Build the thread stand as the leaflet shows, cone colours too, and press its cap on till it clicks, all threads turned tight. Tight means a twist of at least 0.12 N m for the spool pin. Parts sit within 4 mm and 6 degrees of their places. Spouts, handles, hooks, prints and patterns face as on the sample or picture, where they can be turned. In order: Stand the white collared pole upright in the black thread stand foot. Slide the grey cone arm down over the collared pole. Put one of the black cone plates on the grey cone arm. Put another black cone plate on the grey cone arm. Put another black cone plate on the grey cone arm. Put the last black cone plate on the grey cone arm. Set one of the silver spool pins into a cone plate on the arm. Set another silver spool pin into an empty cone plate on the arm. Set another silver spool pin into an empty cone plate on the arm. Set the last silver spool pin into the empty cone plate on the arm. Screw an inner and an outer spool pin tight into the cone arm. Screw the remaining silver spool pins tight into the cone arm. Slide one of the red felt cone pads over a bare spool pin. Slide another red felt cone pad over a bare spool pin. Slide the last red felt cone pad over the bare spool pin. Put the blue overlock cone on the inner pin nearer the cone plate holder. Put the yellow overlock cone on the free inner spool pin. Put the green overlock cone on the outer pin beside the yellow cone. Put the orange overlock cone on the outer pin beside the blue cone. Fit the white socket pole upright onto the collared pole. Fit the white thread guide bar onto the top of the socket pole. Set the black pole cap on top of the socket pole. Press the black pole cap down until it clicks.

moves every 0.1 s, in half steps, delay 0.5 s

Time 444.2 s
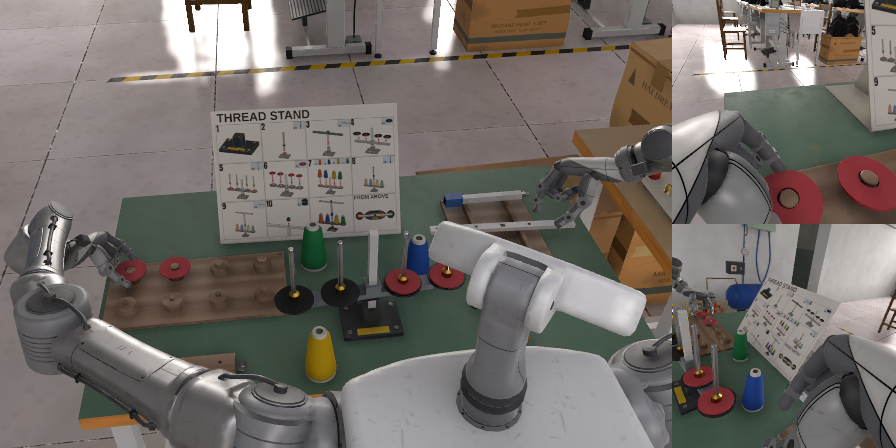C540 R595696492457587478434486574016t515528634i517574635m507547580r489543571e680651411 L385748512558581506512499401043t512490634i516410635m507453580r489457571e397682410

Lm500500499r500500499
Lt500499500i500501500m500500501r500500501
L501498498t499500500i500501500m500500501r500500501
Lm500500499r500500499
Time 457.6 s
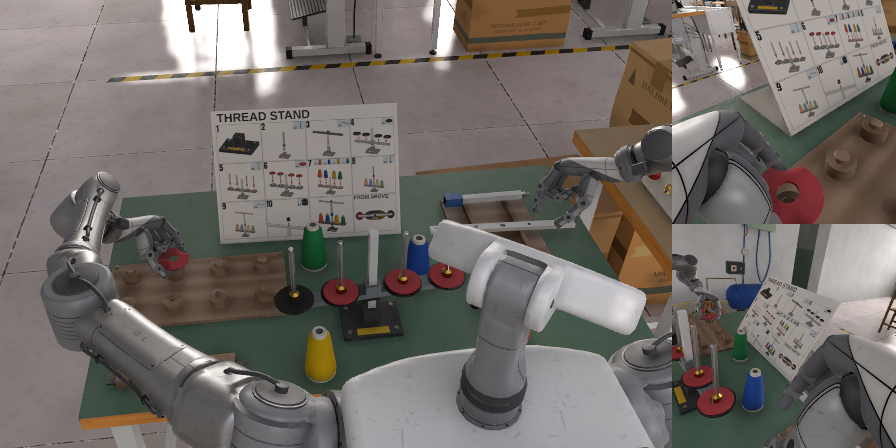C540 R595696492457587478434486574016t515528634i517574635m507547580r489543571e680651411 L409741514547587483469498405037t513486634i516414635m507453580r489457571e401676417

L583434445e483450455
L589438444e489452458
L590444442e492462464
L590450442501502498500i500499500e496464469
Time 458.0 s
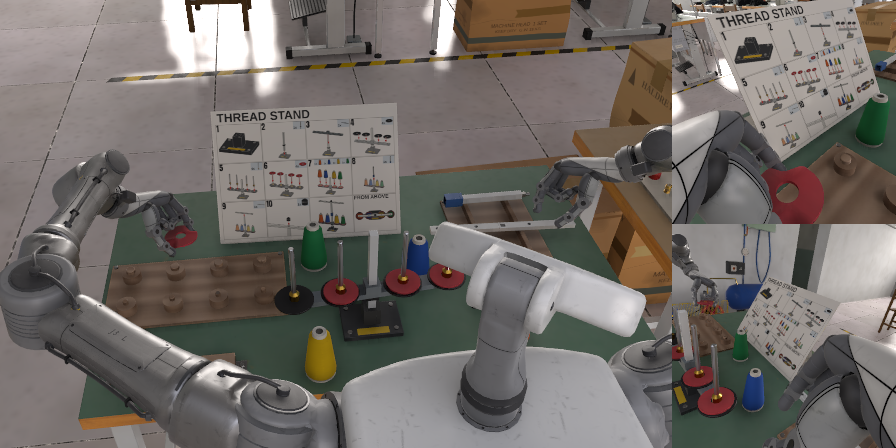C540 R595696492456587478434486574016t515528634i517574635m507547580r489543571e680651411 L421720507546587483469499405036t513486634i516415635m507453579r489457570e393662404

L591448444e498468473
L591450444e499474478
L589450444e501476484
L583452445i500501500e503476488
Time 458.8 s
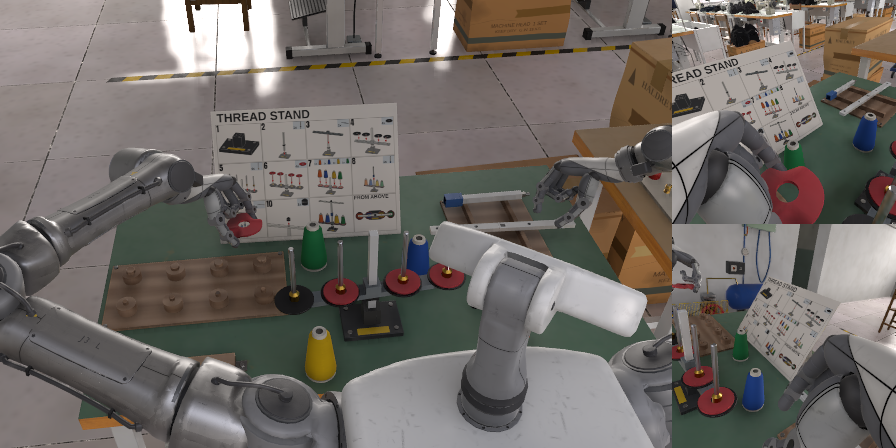C540 R595696492456587478434486574016t515528634i517574635m507547580r489543571e680651411 L459696484546587484468499405036t513486634i516414635m507453578r489457570e389645387

L507518493
L502508497501500498500i500499500
hold
hold
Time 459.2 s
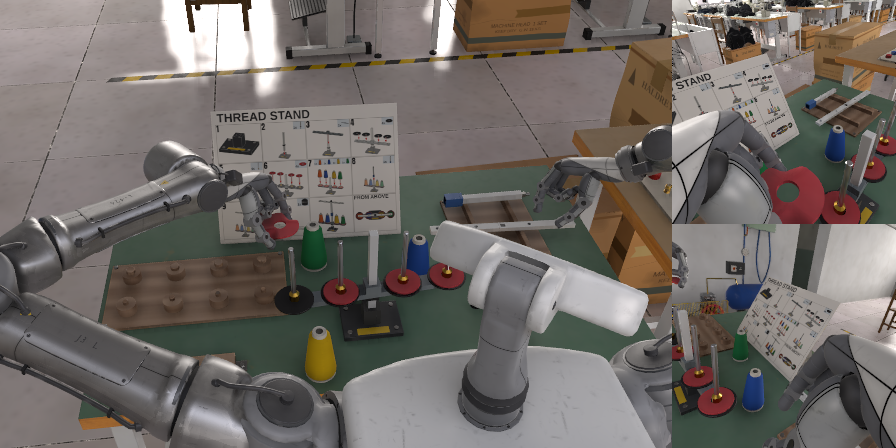C540 R595696492456587478434486574016t515528634i517574635m507547580r489543571e680651411 L474690474546587484468499405036t513486634i516415635m507453578r489457570e390642386

hold
Li500501500
hold
L498500499
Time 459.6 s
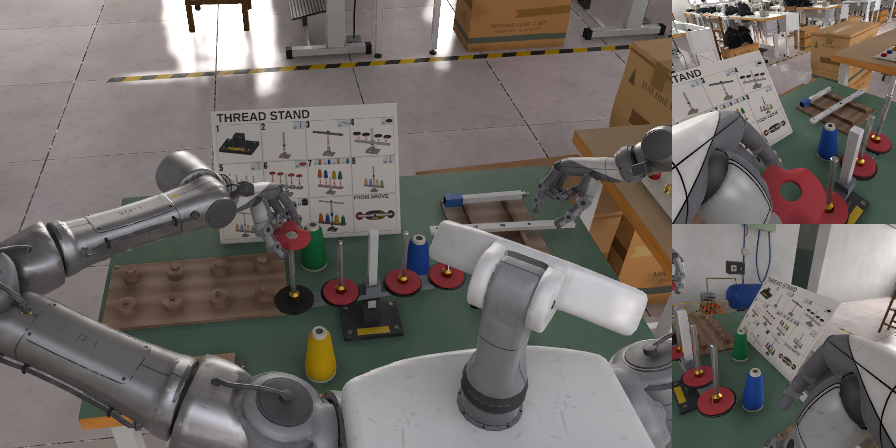C540 R595696492457587478434486574016t515528634i517574635m507547580r489543571e680651411 L476694473547587484468500405036t513486634i516414635m507453578r489457570e390643387

hold
L498500499
hold
Li500499500
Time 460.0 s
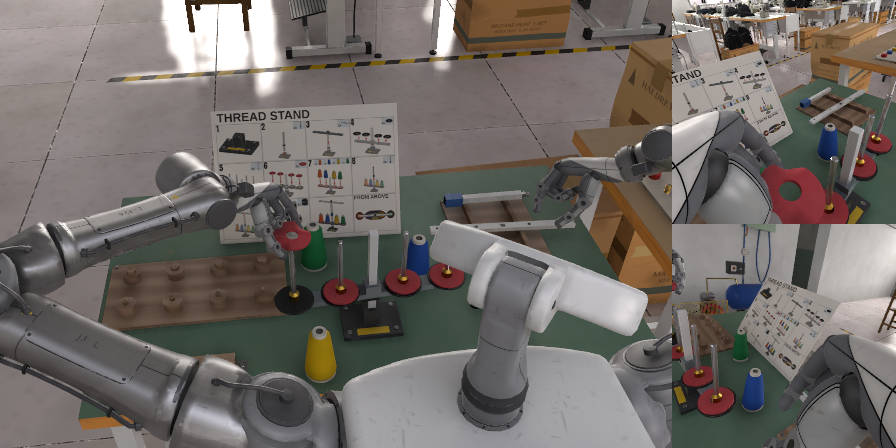C540 R595696492456587478434486574016t515528634i517574635m507547580r489543571e680651411 L476694473547587484468500405036t513486634i516414635m507453578r489457570e390643387

L499500497
L496510495
L494522494
L496534495i500501500
L498542496
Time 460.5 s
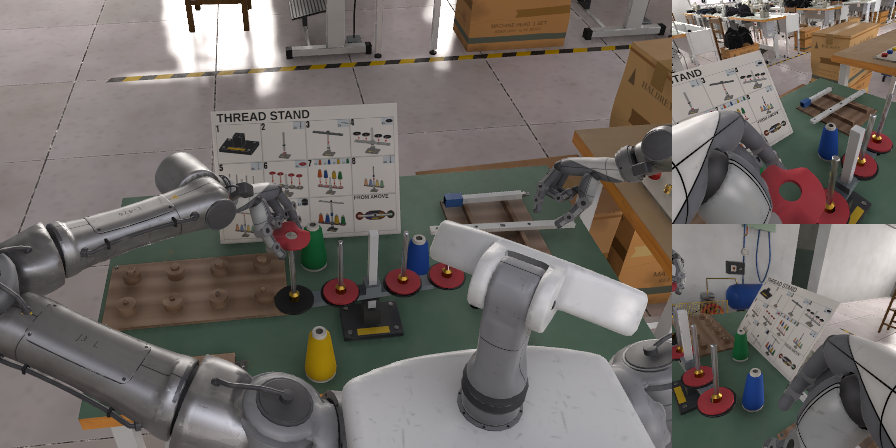C540 R595696492456587478434486574016t515528634i517574635m507547580r489543571e680651411 L475694474547587484468500405036t513486634i516415635m507453578r489457570e390643387

L499558497
L501570498
L501574498
L500570500e500526519
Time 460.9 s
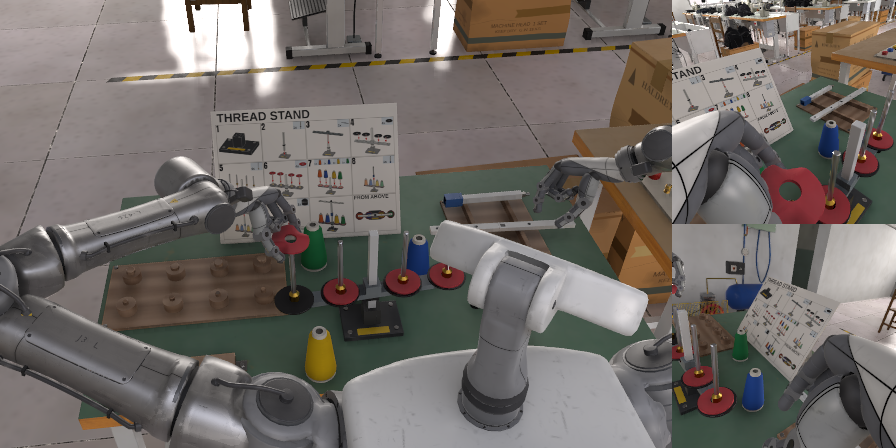C540 R595696492456587478434486574016t515528634i517574635m507547580r489543571e680651411 L475697473547587484468500405036t513486634i516414635m507453578r489457570e389645387

L498562499
L499552497i500499500
L499540497
L499526497
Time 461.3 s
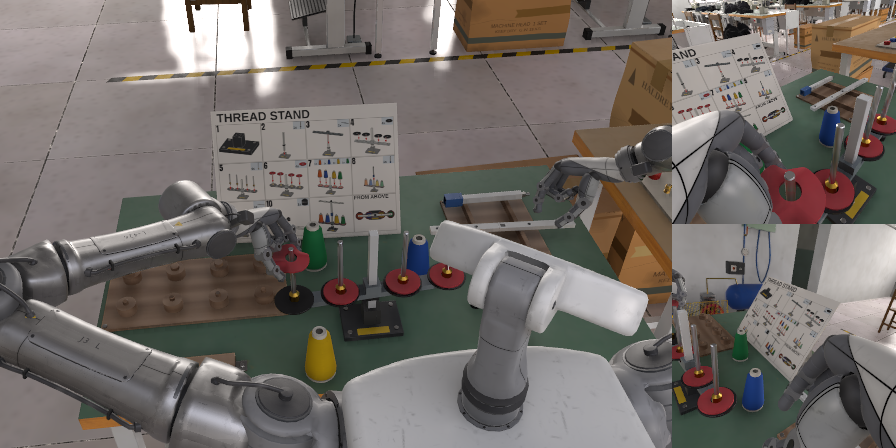C540 R595696492456587478434486574016t515528634i517574635m507547580r489543571e680651411 L475711473547587484468500405036t513486634i516415635m507453578r489457570e389650389

L499514497
L500504500i500501500
hold
hold
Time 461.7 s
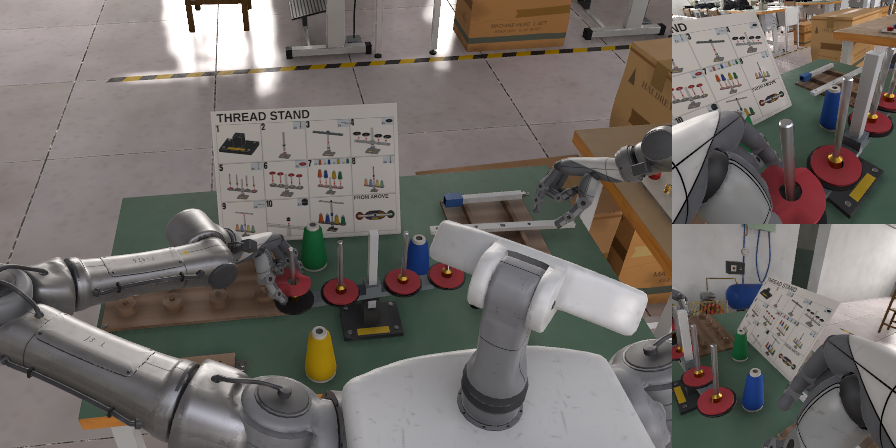C540 R595696492456587478434486574016t515528634i517574635m507547580r489543571e680651411 L475724473547587483468499405036t513486634i516414635m507453578r489457570e388655392

hold
Rt500499501i500501501m500500501
Rt498491502i501511502m499501512
Rt496478502i501523502m498514536
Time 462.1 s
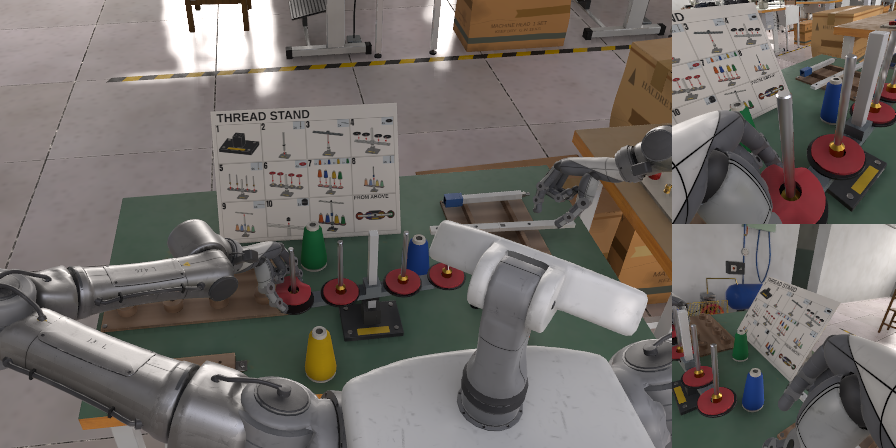C540 R595696492456587478434486574016t515528634i517574635m507547580r489543571e680651411 L475727473547587484468500405036t513486634i516414635m507453578r489457570e388657392

Rt495469499i505528500m498546550
Rt496472497i504525497m499560539
Ri507515497m502544517
Rm502525502
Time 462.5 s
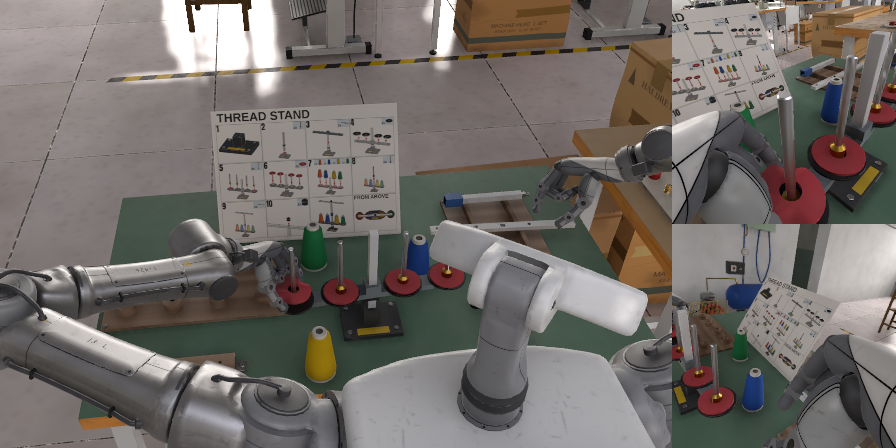C540 R595696492456587478434486574021t514525635i517578637m506547584r489543571e680651411 L475727473547587484468500405036t513486634i516415636m507453578r489457570e388657392

hold
hold
R486482503502496497500t501505501i500495501m501494500 Li500499500
R469470509504488493500t501509500i500492500m501489500 Lt499503500i500496500m500500501
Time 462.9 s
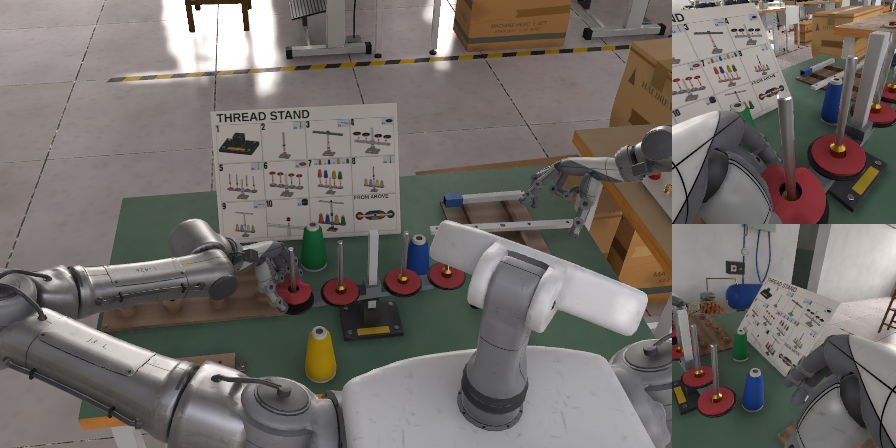C540 R595696492456587478434486574098t509492634i522610635m505603636r489543571e680651411 L475727473547587484468500405036t513486634i516415636m507453578r489457570e388657392

R439484519506478487500t502511500i500490500m500488500 Lt499506500i500493500m500500502r500500501
R417510528511470483500t502510500i500490500m500489500 Lt499506500i500493500r500500502
R404528534514466481500t502510500i500490500m500490500e439526603 Li500495500
R402536533516464482500t502510500i500490500m500494500e428522601
